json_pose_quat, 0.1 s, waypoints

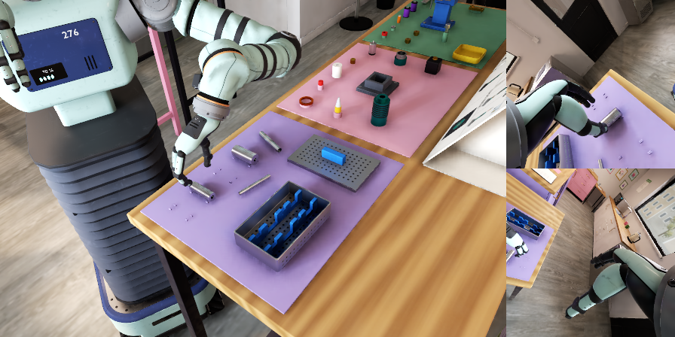R 403 -38 321, 0 0 -100, 100 0 0, 81, tips 13 -10 103, 18 89 104, 3 89 105. L 452 163 64, 0 0 -100, -41 91 0, 43, tips 13 -11 105, 18 -66 106, 3 -66 105. Base. Camera 1023 58 571, -69 27 -67, 43 90 -8
{"right": {"position": [0.403, -0.038, 0.321], "rotation": [0.001, -0.707, -0.707, 0.001], "gripper": 0.081, "thumb": [0.013, -0.010, 0.103], "index": [0.018, 0.089, 0.104], "middle": [0.003, 0.089, 0.105]}, "left": {"position": [0.452, 0.163, 0.064], "rotation": [0.001, 0.207, -0.978, 0.000], "gripper": 0.043, "thumb": [0.013, -0.011, 0.105], "index": [0.018, -0.066, 0.106], "middle": [0.003, -0.066, 0.105]}, "base": [0.000, 0.000, 0.000]}

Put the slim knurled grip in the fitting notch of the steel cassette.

{"right": {"position": [0.403, -0.037, 0.321]}, "left": {"position": [0.452, 0.163, 0.056], "rotation": [0.000, 0.209, -0.978, 0.000], "gripper": 0.038, "thumb": [0.013, -0.012, 0.105], "index": [0.018, -0.064, 0.106], "middle": [0.003, -0.065, 0.105]}, "base": [0.000, 0.000, -0.001]}
